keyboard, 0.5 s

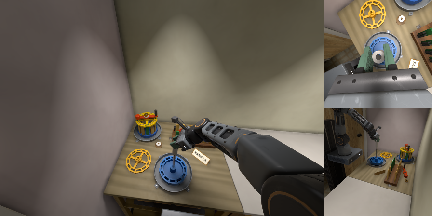R 66 480 368, -56 78 28, 44 0 90, 26. Base. Camera 769, 0 59 81, 100 0 0

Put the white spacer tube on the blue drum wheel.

> f18 s1 l1 x26
